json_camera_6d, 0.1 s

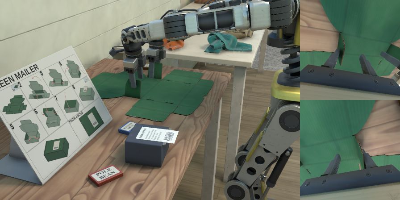R 20 -122 1718, -6 95 30, 38 -25 89, 60. L -54 -82 1540, 9 80 60, 37 -58 72, 60. Base. Camera 612, 0 -92 -40
{"right": {"position": [0.020, -0.122, 1.718], "rotation": [-0.924, -0.163, 0.346, 0.378, -0.255, 0.890], "gripper": 0.060}, "left": {"position": [-0.054, -0.082, 1.540], "rotation": [-0.924, -0.158, 0.348, 0.372, -0.581, 0.724], "gripper": 0.060}, "base": [0.000, 0.000, 0.000]}

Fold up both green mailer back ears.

{"right": {"position": [0.019, -0.121, 1.718], "rotation": [-0.924, -0.164, 0.346, 0.378, -0.254, 0.890], "gripper": 0.060}, "left": {"position": [-0.047, -0.085, 1.557], "rotation": [-0.924, -0.158, 0.348, 0.353, -0.701, 0.620], "gripper": 0.060}, "base": [0.000, 0.000, 0.000]}
